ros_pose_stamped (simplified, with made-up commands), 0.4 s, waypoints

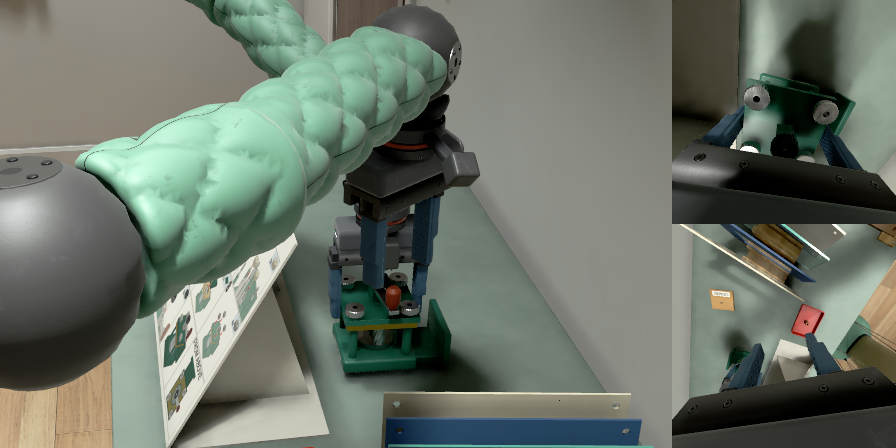R 789 -111 312, 0 0 -100, -77 -64 0, 58. L 807 184 80, -1 0 -100, 100 8 -1, 95. Camera 647 -1041 845, 8 88 -46, 100 -7 2
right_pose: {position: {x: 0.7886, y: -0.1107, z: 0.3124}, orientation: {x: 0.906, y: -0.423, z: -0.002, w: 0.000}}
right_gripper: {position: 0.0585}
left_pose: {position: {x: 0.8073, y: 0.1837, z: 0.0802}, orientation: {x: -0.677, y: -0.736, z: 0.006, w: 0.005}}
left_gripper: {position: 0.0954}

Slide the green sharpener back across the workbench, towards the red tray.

right_pose: {position: {x: 0.7882, y: -0.1106, z: 0.3128}, orientation: {x: 0.906, y: -0.422, z: -0.002, w: 0.000}}
left_pose: {position: {x: 0.7977, y: 0.1808, z: 0.0712}, orientation: {x: -0.677, y: -0.736, z: -0.002, w: -0.001}}
left_gripper: {position: 0.1100}
